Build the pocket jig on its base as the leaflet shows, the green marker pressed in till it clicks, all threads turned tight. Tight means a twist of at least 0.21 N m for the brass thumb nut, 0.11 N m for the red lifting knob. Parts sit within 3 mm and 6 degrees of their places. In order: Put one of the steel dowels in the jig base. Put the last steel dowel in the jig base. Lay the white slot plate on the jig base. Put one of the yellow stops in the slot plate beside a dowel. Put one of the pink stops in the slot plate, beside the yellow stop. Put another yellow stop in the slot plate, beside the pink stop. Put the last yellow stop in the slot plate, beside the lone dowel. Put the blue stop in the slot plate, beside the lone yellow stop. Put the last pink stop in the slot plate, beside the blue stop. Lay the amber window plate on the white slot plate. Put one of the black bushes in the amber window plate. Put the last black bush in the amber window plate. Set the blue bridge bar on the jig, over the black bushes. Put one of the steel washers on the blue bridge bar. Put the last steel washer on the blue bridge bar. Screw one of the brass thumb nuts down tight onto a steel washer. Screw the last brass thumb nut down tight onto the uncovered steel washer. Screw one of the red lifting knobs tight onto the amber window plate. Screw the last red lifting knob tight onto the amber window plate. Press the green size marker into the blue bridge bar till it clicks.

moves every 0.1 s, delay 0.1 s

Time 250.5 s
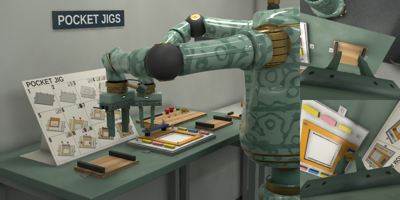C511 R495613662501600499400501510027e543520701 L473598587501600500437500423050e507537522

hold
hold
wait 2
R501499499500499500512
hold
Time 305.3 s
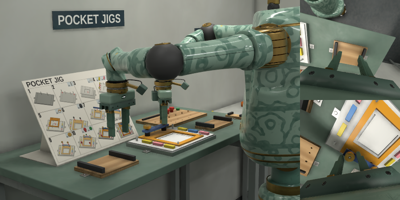C511 R511613681500600498523498403039e560531727 L473598587501600500437500423050e507537522

R501499500500440500500
R501499500500440500500
R501500500500440500500e501507501
R500500500500440500500
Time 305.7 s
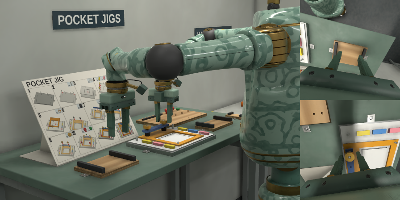C511 R511613681501600498590498457039e561536728 L473598587501600500437500423050e507537522

R500500499500440501500
R500500499500440501500
R501500500500440500500
R501499500500440500500
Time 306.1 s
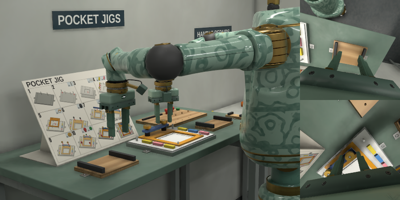C511 R511613681501600498589500545039e562540729 L473598587501600500437500423050e506537522

R500499500500441501500
R500500499500440501500
R501500499500440500500
R501500500500440500500
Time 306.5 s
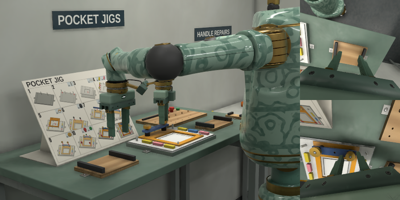C511 R511613681501600498521502598039e563544729 L473598587501600500437500423050e507537522

R500500500500441500500
R500499500500444500500
R501500499500465500500
R501500500500487501500
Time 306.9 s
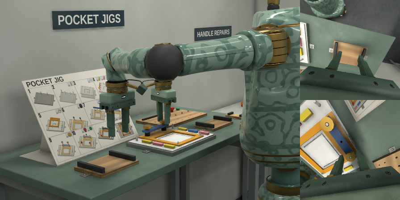C511 R511613681501600499442502582039e564549729 L473598587501600500437500423050e507537522

hold
hold
R500499499499501499461
hold
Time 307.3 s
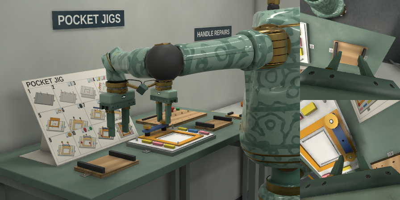C511 R511613681500600498438501579039e564549729 L473598587501600500437500423050e507537522

R500499500500500500500
hold
R502499498500504500500
R502499498500525500500
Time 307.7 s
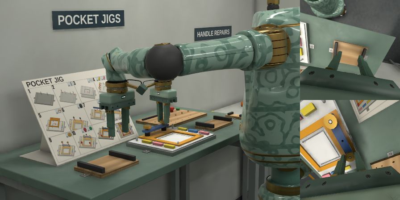C511 R511613682501600498439502579027e564549729 L473599587501600500437500423050e506537522

R501499498500547500500e498489501
R501499498500558500500
R501499498500561500500
R501499498500561500500
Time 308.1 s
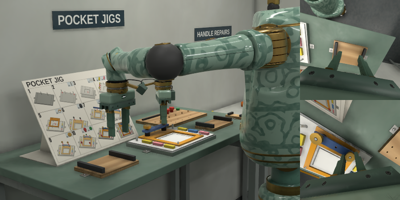C511 R511613682500600498503502600027e564546729 L473598587501600500437500423050e507537522

R501499498500561500500
R501499499500561500500
R501499499500560500500
R501499499500560500500
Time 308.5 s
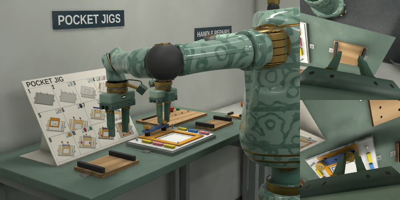C511 R511613682500600498580501559027e563542729 L473599587501600500437500423050e507537522

R501499499500560500500
R501499499500560500500e496486498
R501499499500560500500
R501499499500561500500
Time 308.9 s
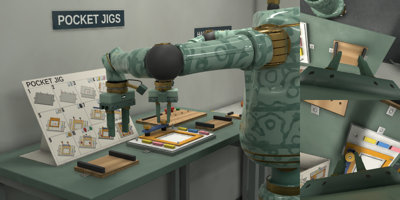C511 R511613682500600499597500475027e562538729 L473598587501600500437500423050e507537522

R501499499500560500500
R501499499500560500500
R501499499500560500500
R501499499500560500500
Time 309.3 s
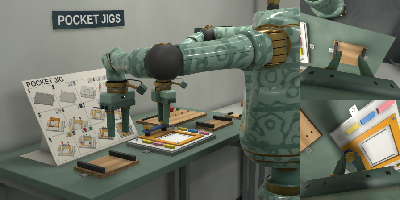C511 R511613681500600499541499409027e560533728 L473598587501600500437500423050e507537522

R501499500500562500500
R501499500500563500500e496485495
R500499500500562501500
R500499500501562501500
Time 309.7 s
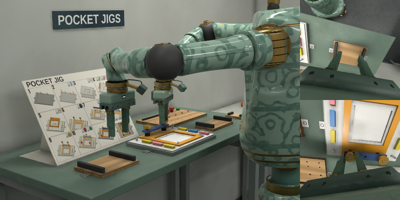C511 R511613681501600499455499411029e559528726 L473598587500600500437500423050e507537522

R501499500500562500500
R500499500500562500500
R500499501500557500500
R501499501500536500500
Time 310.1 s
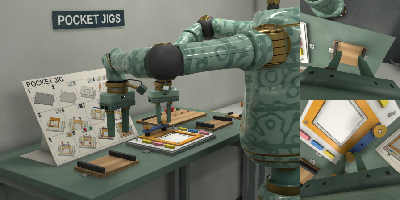C511 R511613681501600499402501480028e557523724 L473599587501600500437500423050e507537522

R501499500
hold
R501499500500502500500
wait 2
R501499500500502500512
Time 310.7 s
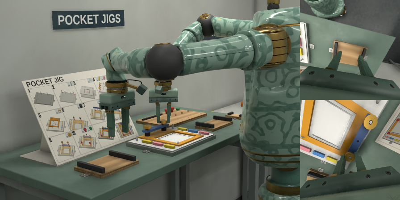C511 R511613681501600498400501500028e557521723 L473599587501600500437500423050e507537522

hold
hold
hold
R500498500500498500500
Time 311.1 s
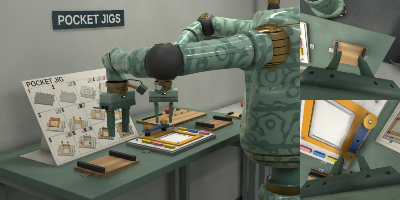C511 R511613681501600498400501501040e557521723 L473598587500600500437500423050e507537522

R500491502501490500500
R501484506501481500500
R502484518500471499500
R503489531500463499500
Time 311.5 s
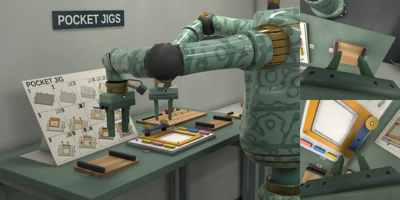C511 R511610682501600499401501487040e558520724 L473599587501600500437500423050e507537522

R504495540501459499500
R504499543501458499500
R504500544501458499500
R504501544501458500500
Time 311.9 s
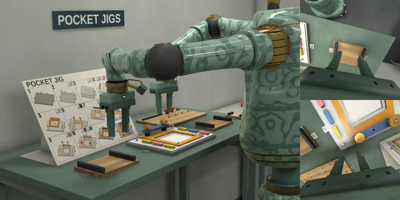C511 R512607698501600500425501434040e567523733 L473598587501600500437500423050e507537522

R504502544500458500500
R504503544500459499500e519509512
R503502544501458499500
R503502543501458500500
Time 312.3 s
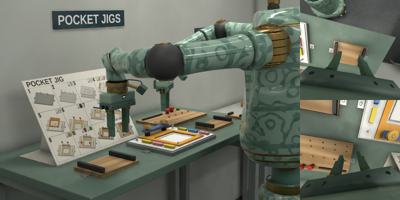C511 R514608717500600500477500403040e577528740 L473598587500600500437500423050e507537522

R504503543500458500500
R504503543500458500500
R504503543500459500500
R504503542500459500500
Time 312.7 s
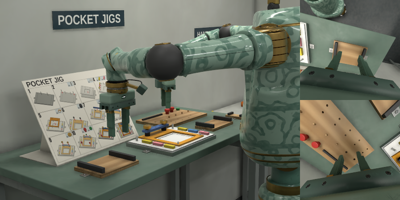C511 R515609736499600500539500408040e584533743 L473598587501600500437500423050e507537522

R504503543500458499500
R504504542500458499500
R503506538500458500500e497507498
R502508531500459500500
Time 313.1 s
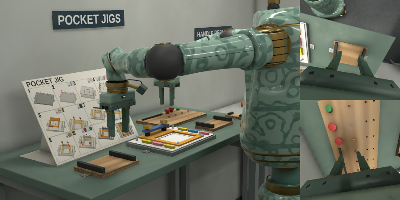C511 R517611755500600499585500448040e585538744 L473598587500600500437500423050e507537522

R501510521500466500500
R501512513500474500500
R501508506501486501500
hold
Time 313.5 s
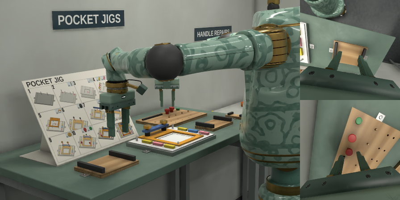C511 R517615765500600498600500496040e583542742 L473598587500600500437500423050e507537522

hold
R500499499500500500500
hold
R500501500500500500496
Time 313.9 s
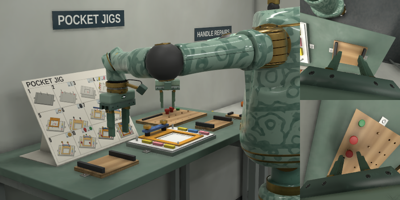C511 R517616766499600498600501500040e583542742 L473598587501600500437500423050e507537522

R500505500
R499509500
R499510501
R500509501
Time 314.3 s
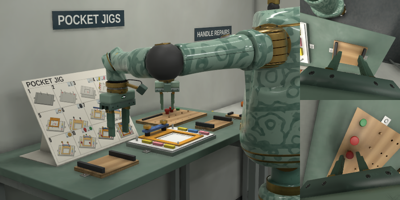C511 R517619766499600498600501499036e582543742 L473598587501600500437500423050e507537522

hold
hold
hold
R500500500501500500464
hold
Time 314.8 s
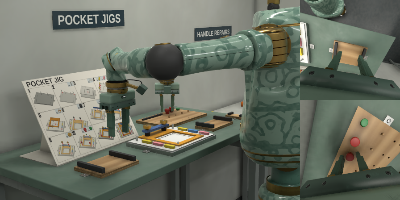C511 R517620766499600498600501499036e581545741 L473598587501600500437500423050e507537522

hold
hold
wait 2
R501493499500497500500
R501480499500490500500
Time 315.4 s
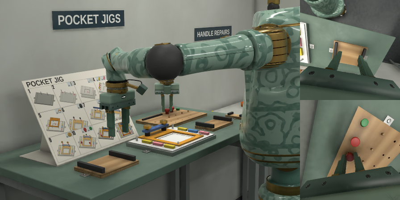C511 R517620766499600499600501499023e581544741 L473598587501600500437500423050e507537522

R501469493500482500500
R501464481499475500500
R501471467499470500500
R502484456500469499500e510490505
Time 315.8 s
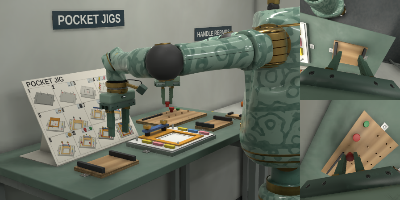C511 R517609762499600499597501524023e585540744 L473598587501600500437500423050e507537522

R502494449500469499500e504494502
R502498446499469499500e501498500
R503499445499469500500e500500500
R503500444499469500500
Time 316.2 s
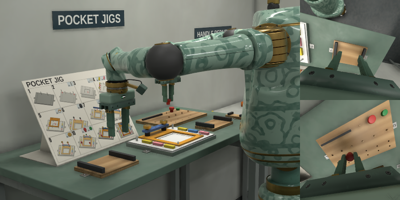C511 R518605742500600499576501565023e588537745 L473598587501600500437500423050e507536522

R502500445499469499500
R502500445499469499500
R502500444500469500500
R503499445500469500500
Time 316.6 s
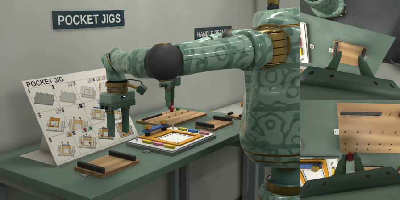C511 R519605718500600499538501592023e585538744 L473598587501600500437500423050e507537522

R503500446499469500500
R502500446499469500500
R502500445500469500500
R502500446500470500500e471502480
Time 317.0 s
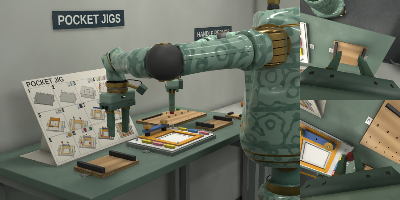C511 R520605695500600499492501600023e576540739 L473598587501600500437500423050e507537522

R503500446499470500500
R503499446499470500500
R503500446500470500500
R502500446500469500500
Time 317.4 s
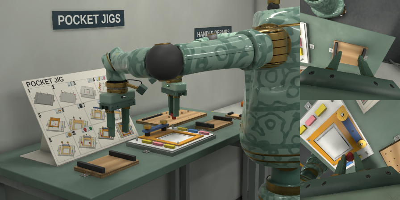C511 R521605672500600499449501586023e563542729 L473598587501600500437500423050e507537522

R502501446500469500500
R503501446500470500500
R503504450499470500500
R502510456499470500500
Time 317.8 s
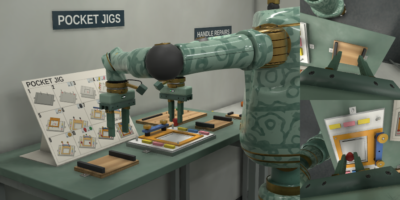C511 R521605648501600500416501554023e550544713 L473598587501600500437500423050e507537522

R502514468500473500500
R502517483500478500500
R501514494499486500500
R500507499499494500500
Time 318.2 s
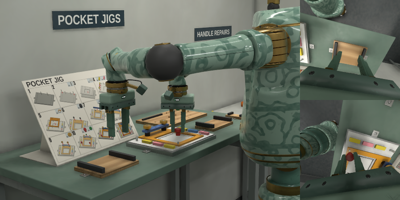C511 R522611634501600500401501516023e545551702 L473599587501600500437500423050e507537522

hold
hold
R501503501
R501507501
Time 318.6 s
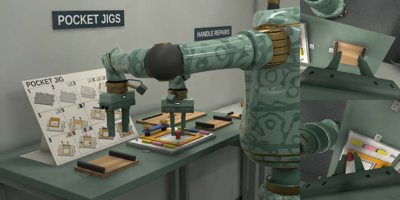C511 R522613634501600499401501511023e546553701 L473598587501600500437500423050e507537522

R501507501
R501505500
R500504500
R500504500
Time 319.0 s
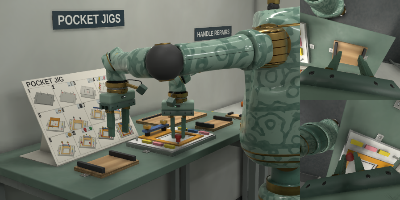C511 R522616634501600499401501511023e547555701 L473598587501600500437500423050e507537522

R501503500
hold
hold
R501501500500524500500
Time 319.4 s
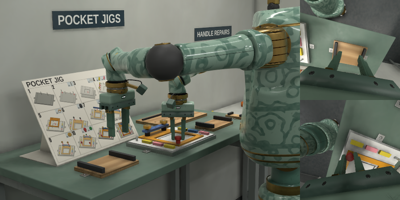C511 R522617634501600499401501511023e547556701 L473598587501600500437500423050e507537522

R501501500500548500500
R501501500500558500500
R501501501500559500500
R501501500500558500500
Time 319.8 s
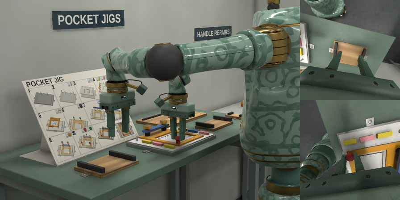C511 R522617634501600499429502570023e546553701 L473598587501600500437500423050e507537522

R501501500500559500500
R501501500500559500500
R501501500500558500500
R501501500500558500500
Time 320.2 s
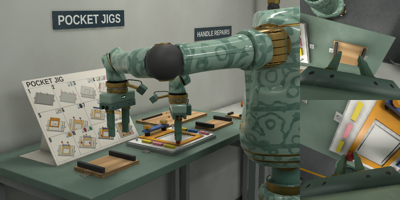C511 R522617634501600499507501600023e544548701 L473599587501600500437500423050e507537522

R501501500500559500500
R501501500500559500500
R501501500500559500500
R501501500500559500500
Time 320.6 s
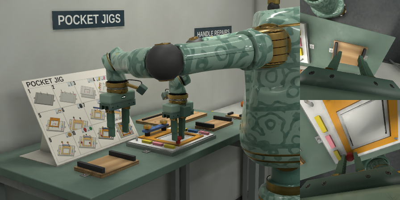C511 R522617634501600499581500559023e543543700 L473598587501600500437500423050e507537522

R500501500500559500500
R500501500500558500500
R500501500500558500500
R500501500500559500500
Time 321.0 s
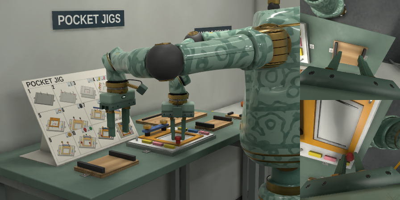C511 R522617634501600499597499476023e542538699 L473598587500600500437500423050e507537522

R500501500500559500500
R500501500500559500500
R500501500500559501500
R500501501500558501500
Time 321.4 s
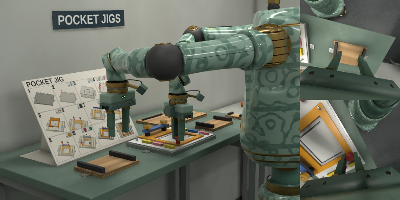C511 R522617634501600499544498410023e541533697 L473598587500600500437500423050e507537522

R499501501500558500500
R499501501500559500500
R499501501500559500500
R499501501500558500500
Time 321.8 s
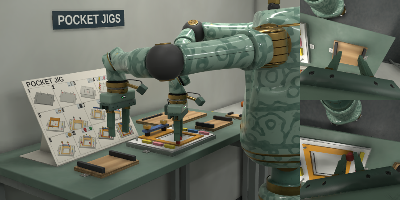C511 R522617634502600499460500408023e540527694 L473598587500600500437500423050e507537522

R499501501500554501500
R499501501501535501500
hold
hold
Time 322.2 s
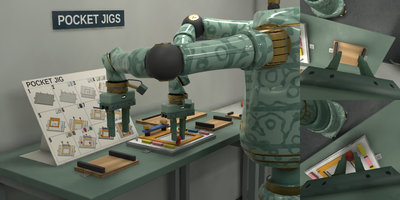C511 R522617634502600499414501450023e540522691 L473598587500600500437500423050e507537522

R499501501500500500500
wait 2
R499501501500500501511
hold
R500500501
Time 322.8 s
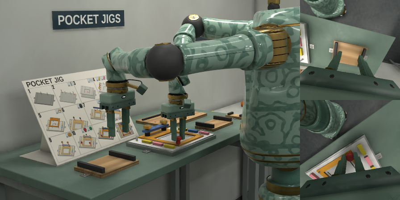C511 R522617634501600499413500450031e540521691 L473598587500600500437500423050e507537522

hold
R501499500500495500500
R501500499500475500500
R501500499500453500500
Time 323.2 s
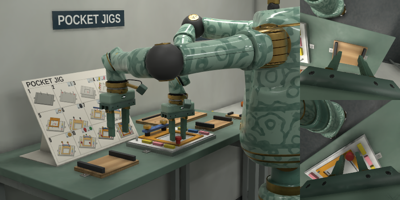C511 R522617634501600499415500448034e540522691 L473598587501600500437500423050e507537522

R500499500500442500500
R501499500500440500500
R501499499500441500500
R501500499501440500500
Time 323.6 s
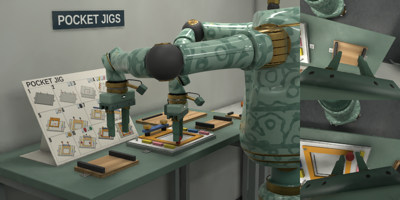C511 R522617634501600498476499403034e540527695 L473598587501600500437500423050e507537522

R501500500501440500500
R501500500500440500500
R500499500500441500500
R501500500500441500500
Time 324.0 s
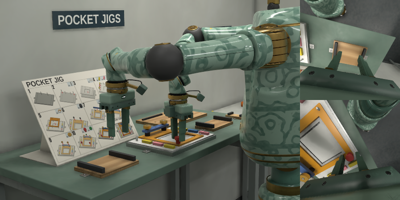C511 R522617634501600499561498421034e541533697 L473598587501600500437500423050e507537522

R501500500500440500500
R500500500500440500500
R500500500500440500500
R500499499500440500500
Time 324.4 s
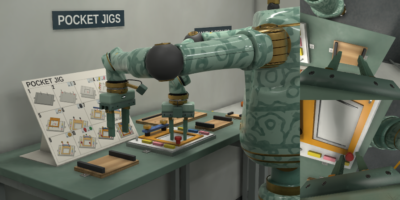C511 R522617634502600499600498498034e542539699 L473598587501600500437500423050e507537522

R501499499500440500500e504516504
R501500500499440500500
R501500500499440501500
R500500500500440501500
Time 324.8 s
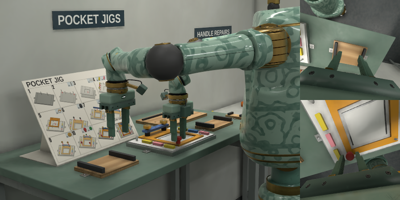C511 R522617634502600499564500577034e544545700 L473598587501600500437500423050e507537522

R500500500500440500500
R501500500500440500500
R501499500500441500500
R501500500500441500500
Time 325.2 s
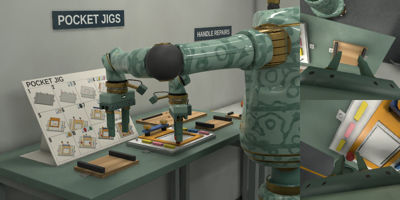C511 R522617634502600499479502598034e545550701 L473599587501600500437500423050e507537522

R500500499499440501500
R500500500499444500500
R500499500500465500500
R501500500500487500500
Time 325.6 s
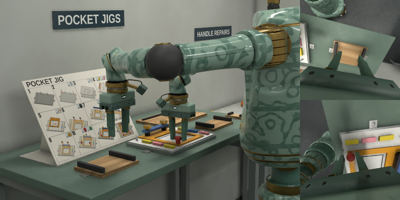C511 R522617634502600498412502547034e546555701 L473598587501600500437500423050e507537522

hold
hold
R500499500500501500466
hold
